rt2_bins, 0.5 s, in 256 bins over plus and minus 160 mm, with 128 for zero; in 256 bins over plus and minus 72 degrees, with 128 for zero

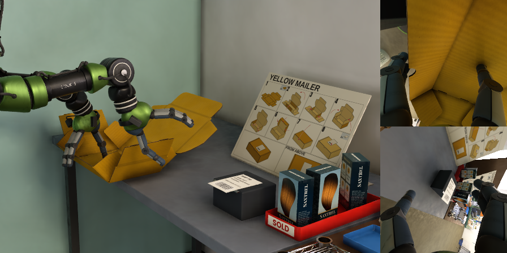R 458 -297 956, 71 -43 -56, 46 -32 83, 113, tips 0 -66 146, 12 64 146, -12 64 147. L 357 35 829, -12 -21 -97, 95 25 -17, 126, tips 0 75 145, 12 -74 147, -12 -74 146. Base. Camera -318 -1533 1398, 54 80 -27, 83 -56 0

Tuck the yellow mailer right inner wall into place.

0 156 134 127 162 134 73 27 128 128 128 128 128 128 128 128 128 127 128 128 128 128 128 0 128 127 129 128 128 128 128 128 128 128 128 128
